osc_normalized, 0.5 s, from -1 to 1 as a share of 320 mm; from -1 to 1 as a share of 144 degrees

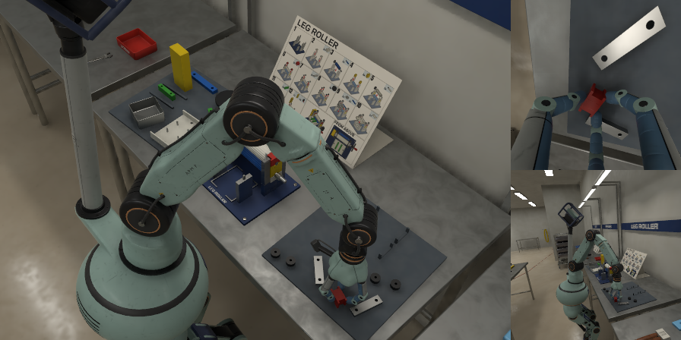R 231 -380 891, -12 -5 -99, 95 -30 -9, 31, tips 0 -24 146, 20 12 146, -19 12 146. Base. Camera -339 -729 2076, 43 50 -75, 76 -65 0

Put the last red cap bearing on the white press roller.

[0.002, 0.002, 0.019, 0.000, 0.000, 0.002, 0.82, 0.000, 0.003, -0.002, -0.003, -0.002, -0.001, 0.005, -0.004, -0.001, 0.000, 0.000, 0.000]
